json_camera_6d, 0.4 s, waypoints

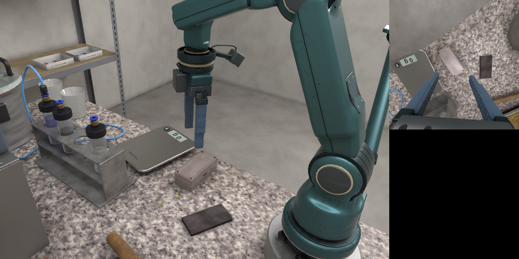R -2 5 603, -3 86 52, 27 51 -82, 68. Camera 449, 3 -85 -52
{"arm": {"position": [-0.002, 0.005, 0.603], "rotation": [0.963, -0.112, 0.246, 0.268, 0.506, -0.820], "gripper": 0.068}}

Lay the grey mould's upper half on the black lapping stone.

{"arm": {"position": [0.007, 0.036, 0.639], "rotation": [0.719, -0.344, 0.604, 0.695, 0.392, -0.603], "gripper": 0.068}}
